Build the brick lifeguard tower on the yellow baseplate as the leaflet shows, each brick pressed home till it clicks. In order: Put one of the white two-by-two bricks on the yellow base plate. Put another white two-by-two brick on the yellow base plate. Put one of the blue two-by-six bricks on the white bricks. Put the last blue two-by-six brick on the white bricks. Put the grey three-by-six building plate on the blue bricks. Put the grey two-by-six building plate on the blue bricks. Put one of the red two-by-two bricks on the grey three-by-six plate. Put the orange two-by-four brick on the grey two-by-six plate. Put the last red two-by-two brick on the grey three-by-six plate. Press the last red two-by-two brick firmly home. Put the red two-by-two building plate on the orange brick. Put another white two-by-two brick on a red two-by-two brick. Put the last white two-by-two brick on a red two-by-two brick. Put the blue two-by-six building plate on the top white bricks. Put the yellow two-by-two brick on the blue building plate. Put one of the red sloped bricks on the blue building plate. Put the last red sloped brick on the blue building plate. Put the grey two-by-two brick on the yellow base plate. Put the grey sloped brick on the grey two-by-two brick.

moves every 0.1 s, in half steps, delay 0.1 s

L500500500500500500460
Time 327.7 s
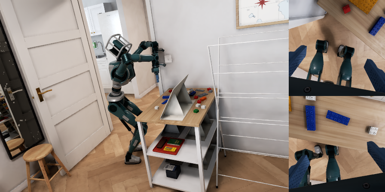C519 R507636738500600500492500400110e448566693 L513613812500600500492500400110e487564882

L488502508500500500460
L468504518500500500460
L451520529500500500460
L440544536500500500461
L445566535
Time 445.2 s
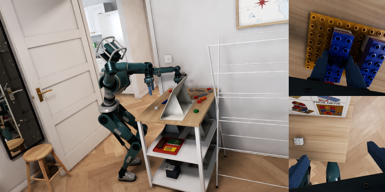C519 R488636656500600500480500402110e425566620 L562682791500600500459500409030e493629821

L500514500
L500522500500500500500
L500530500
L500534500
hold
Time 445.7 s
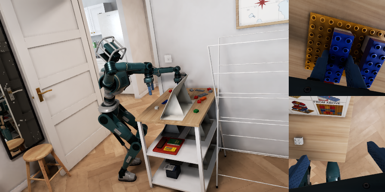C519 R488636656500600500480500402110e425566620 L562683791501600500459500409030e493630821

hold
L500516500e498498504
L500506500
L500502500
hold
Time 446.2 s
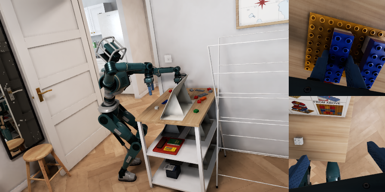C519 R488637656500600500480500402110e425567620 L562683791501600500459500409030e493629822

hold
hold
L500502500500500500513
hold
hold
hold
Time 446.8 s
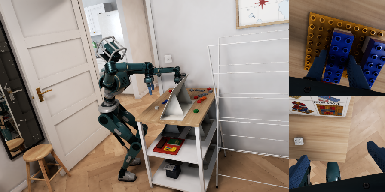C519 R488636656500600500480500402110e425567620 L562684791501600500459500409042e493629822

L500494500
L500470500500498500500
L496444501500496500525
L484422501500488500500
L469410504500476500500
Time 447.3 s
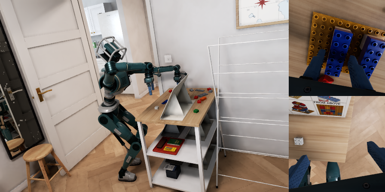C519 R488636656500600500480500402110e425567620 L562677791501600500460500408048e493627823

L450412508500468500500
L434420511501462501500
L424430515500456503500e468472560
L420438519499454501500e460458566
L415444526499450501500e453456567
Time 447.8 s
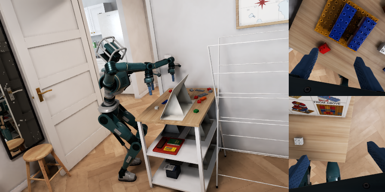C519 R488637656499600500480500402110e425567620 L547655794501600500490500401068e488620836

L415448535499448501500e448460564
L419456548500450503500e439470561
Re501496499 L424458559500450503500e434476558
L433464569499452501500
L440470580499454501500
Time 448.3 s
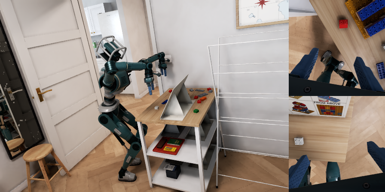C519 R488636656500600500480500402110e425566619 L525641805501600500536500407068e472610853

L448474586500460503500
L457484586500466503500
L466496578500474500500
L473504563500482500500
L486506535
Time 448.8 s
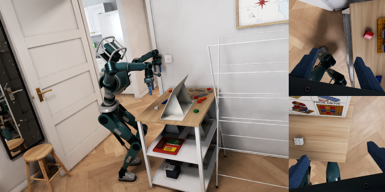C519 R488636656500600500480500402110e425567619 L512636828501600499566499425068e452608865

hold
hold
hold
hold
B500500495
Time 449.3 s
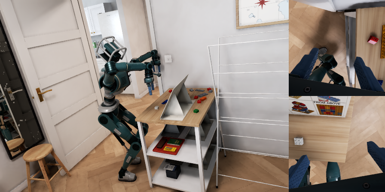C519 R488636656500600500480500402110e425567619 L511637832500600499569499427068e449608866

B500500486
B500501475
B500501465
B500502456
B500502448
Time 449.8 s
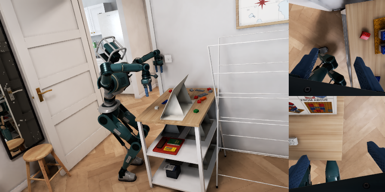C519 R481636649500600500471500404110e416567618 L518637823500600499562499422068e458608863

B499502441
B499502435
B500502430
B500503425
B500503422
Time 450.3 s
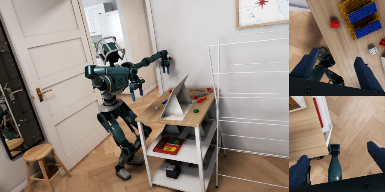C519 R457636634500600500449500414110e388567619 L535637793500600499541499409068e485608847

B500503420
B500503421
B500503422
B500502424
B500502428
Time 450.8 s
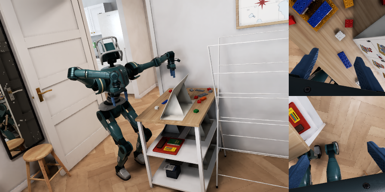C519 R424636623500600501426500433110e353567630 L546637752500600499512499401068e514608819

B500502434
B499502441
B499502448
B500502456
B500501465
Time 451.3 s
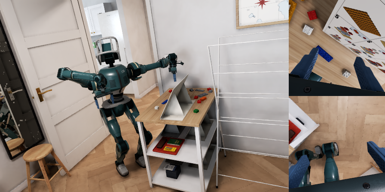C519 R396636622500600501412500452110e328567646 L544636719500600500489499401068e530608790

B500501474
B500501485
hold
B497505500
B491512500
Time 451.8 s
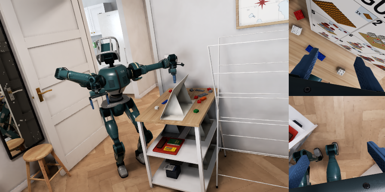C519 R389637623500600501409500458110e321567652 L543637710500600500483499402068e534608780

B485521500
B482527501
L501500501 B480530501
B480529500
B482526500
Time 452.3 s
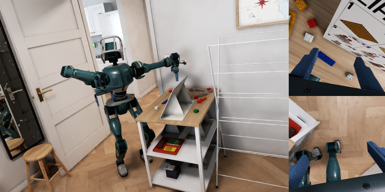C519 R397636637500600501409500458110e328567664 L551637724500600499483499401068e541608792

B485522500
B490514501
B496506500
hold
hold
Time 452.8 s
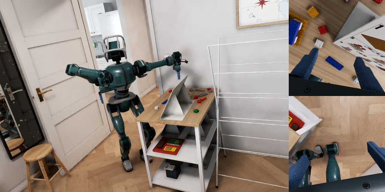C519 R402636646500600500409500458110e334567675 L556636733500600499483499401068e547608803

hold
hold
hold
hold
L520496519500496500500
L542492540500492500500
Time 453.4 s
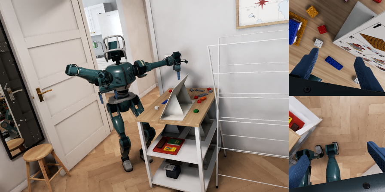C519 R402637645500600501409500458110e334567674 L556636733500600499483499401068e546608803

L557502553500488500500
L567518555500484500500
L576532550500480500500
L579538541500478500500
L580544527501476499500
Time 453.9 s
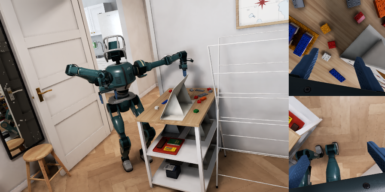C519 R402636645500600501409500458110e334567674 L574640746499600499498499400068e543606811

L581550515501474499500
L581556496500474500500
L577560483499474499500
L572564475500474497500
L565568470501476499500
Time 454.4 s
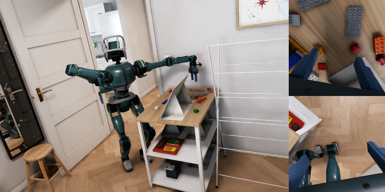C519 R402636645500600500409500458110e334567674 L596655747499600499522499402068e546609804

L557574467500478500500
L548578469500480497500
L535576476500484497500
L523570484499486499500e503518459
L513558491499490499500
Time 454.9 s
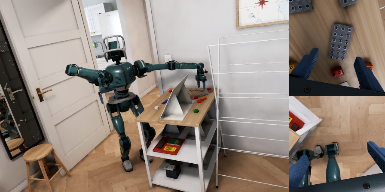C519 R402636645500600500409500458110e334567674 L609675740499600499540500408068e550616786

L506542495
L502524496500498500500
L500508497
hold
hold
hold
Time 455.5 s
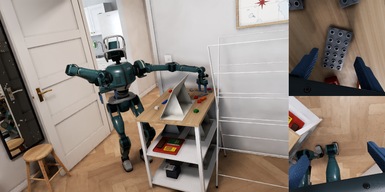C519 R402636645500600501409500458110e334567674 L611683738499600499543499410068e550619782

hold
L500500500500520500500
L500500500500544500500
L500500500500560500500
L500500500499568499500
L499500501499570499500
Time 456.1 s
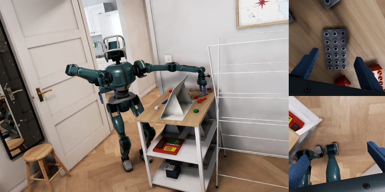C519 R402636645500600501409500458110e334567674 L611683738499600499510499400068e549619781

L499500501501572499500
L500500500501572499500
L500500500500572500500
L500500503500572500500
L501500501500572500500
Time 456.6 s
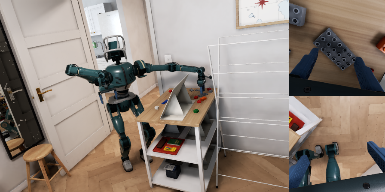C519 R402636645500600501409500458110e334567674 L610683739500600499444499417068e549619783

L500500500500572500500e501494499
L499500499500572500500
L500498500500574500500
L500500500500574500500
L500500500500572500500
